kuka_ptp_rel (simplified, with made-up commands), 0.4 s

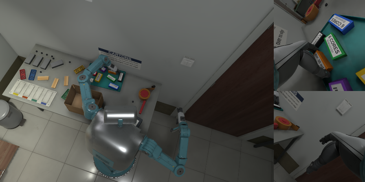R joints 3 58 27 133 72 -66 4, 460 -329 192, 31 14 -94, 85 39 34, 96, tips 15 -12 123, 21 106 124, 4 106 126. L joints 77 52 -68 59 103 -70 -81, 591 398 28, 10 17 -98, -24 96 14, 76, tips 15 0 125, 21 -90 125, 4 -90 125. Torso joints 227. Base. Camera -189 -176 1758, 38 14 -91, 51 -86 8

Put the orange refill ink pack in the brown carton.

R: PTP_REL {A1 -0.01, A2 0.00, A3 0.02, A4 0.09, A5 -0.04, A6 -0.03, A7 0.07}
L: PTP_REL {A1 4.80, A2 5.81, A3 2.34, A4 9.80, A5 -0.66, A6 -6.30, A7 7.43}
L: GRIP(60.6)
